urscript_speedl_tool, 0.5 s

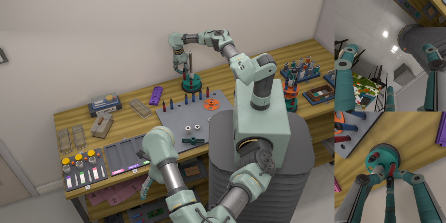R -6 1307 1551, 16 99 2, -65 9 75, 11, tips 0 -13 146, 12 8 146, -12 7 146. L -84 966 569, 0 100 0, 11 0 99, 142, tips 0 82 147, 71 -41 147, -71 -41 147. Base. Camera 1429, -6 73 68, 100 8 0

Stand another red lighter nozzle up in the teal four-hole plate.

speedl(in_tool([0.010, 0.003, 0.061, 0.00, 0.00, 0.00]), a=5) # right
rq_move(255) # right
set_thumb([0.000, -0.002, 0.000]) # right
set_index([0.000, 0.000, 0.000]) # right
set_middle([-0.004, 0.002, 0.003]) # right
speedl(in_tool([0.000, 0.000, 0.000, 0.00, 0.00, 0.00]), a=5) # left
rq_move(0) # left
set_thumb([0.000, 0.000, 0.000]) # left
set_index([0.000, 0.000, 0.000]) # left
set_middle([0.000, 0.000, 0.000]) # left
set_base([0.000, 0.000, 0.000])
